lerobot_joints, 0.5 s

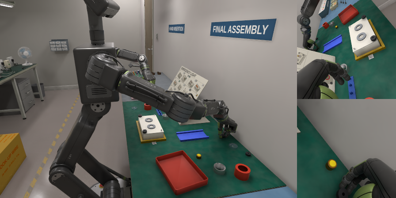R joints 66 26 -85 60 59 -39 24, 641 -145 16, 0 0 -100, 94 34 0, 17, tips 15 29 125, 24 62 125, 6 60 126, -10 40 66, -22 40 59. L joints 91 94 -106 125 113 -54 -57, 302 298 152, 0 -1 -100, -25 97 -1, 61, tips 15 -9 125, 23 -85 126, 6 -84 125, -10 -40 66, -22 -39 60. Torso joints 459. Base. Camera 93 -901 564, 17 92 -37, 98 -18 -1
{"right_j1.pos": 65.7, "right_j2.pos": 26.3, "right_j3.pos": -85.3, "right_j4.pos": 60.2, "right_j5.pos": 59.0, "right_j6.pos": -39.0, "right_j7.pos": 24.4, "right_grip.pos": 18, "right_thumb_x.pos": 14.6, "right_thumb_y.pos": 28.5, "right_thumb_z.pos": 125.5, "right_index_x.pos": 24.0, "right_index_y.pos": 61.8, "right_index_z.pos": 125.5, "right_middle_x.pos": 5.9, "right_middle_y.pos": 59.8, "right_middle_z.pos": 126.0, "right_ring_x.pos": -9.9, "right_ring_y.pos": 40.5, "right_ring_z.pos": 65.9, "right_little_x.pos": -21.6, "right_little_y.pos": 39.5, "right_little_z.pos": 59.4, "left_j1.pos": 91.5, "left_j2.pos": 94.2, "left_j3.pos": -106.3, "left_j4.pos": 125.0, "left_j5.pos": 112.9, "left_j6.pos": -53.6, "left_j7.pos": -57.1, "left_grip.pos": 63, "left_thumb_x.pos": 15.3, "left_thumb_y.pos": -8.9, "left_thumb_z.pos": 124.6, "left_index_x.pos": 23.4, "left_index_y.pos": -84.5, "left_index_z.pos": 125.5, "left_middle_x.pos": 5.9, "left_middle_y.pos": -84.4, "left_middle_z.pos": 125.0, "left_ring_x.pos": -10.0, "left_ring_y.pos": -40.1, "left_ring_z.pos": 66.0, "left_little_x.pos": -21.6, "left_little_y.pos": -39.1, "left_little_z.pos": 59.8, "t1.pos": 458.9, "forward.pos": 0.0, "left.pos": 0.0, "turn_left.pos": 0.0}

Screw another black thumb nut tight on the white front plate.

{"right_j1.pos": 66.9, "right_j2.pos": 31.3, "right_j3.pos": -86.0, "right_j4.pos": 76.7, "right_j5.pos": 54.2, "right_j6.pos": -44.2, "right_j7.pos": 30.5, "right_grip.pos": 1, "right_thumb_x.pos": 16.0, "right_thumb_y.pos": 42.6, "right_thumb_z.pos": 121.6, "right_index_x.pos": 23.2, "right_index_y.pos": 57.4, "right_index_z.pos": 124.2, "right_middle_x.pos": 5.9, "right_middle_y.pos": 54.2, "right_middle_z.pos": 123.6, "right_ring_x.pos": -9.9, "right_ring_y.pos": 40.5, "right_ring_z.pos": 62.1, "right_little_x.pos": -20.6, "right_little_y.pos": 39.5, "right_little_z.pos": 56.4, "left_j1.pos": 91.5, "left_j2.pos": 94.4, "left_j3.pos": -106.3, "left_j4.pos": 125.1, "left_j5.pos": 112.9, "left_j6.pos": -53.6, "left_j7.pos": -57.1, "left_grip.pos": 63, "left_thumb_x.pos": 15.4, "left_thumb_y.pos": -8.7, "left_thumb_z.pos": 124.6, "left_index_x.pos": 23.4, "left_index_y.pos": -84.9, "left_index_z.pos": 124.7, "left_middle_x.pos": 5.9, "left_middle_y.pos": -84.5, "left_middle_z.pos": 125.0, "left_ring_x.pos": -10.0, "left_ring_y.pos": -40.1, "left_ring_z.pos": 66.1, "left_little_x.pos": -21.3, "left_little_y.pos": -38.9, "left_little_z.pos": 59.7, "t1.pos": 458.5, "forward.pos": -0.1, "left.pos": 0.0, "turn_left.pos": 0.0}
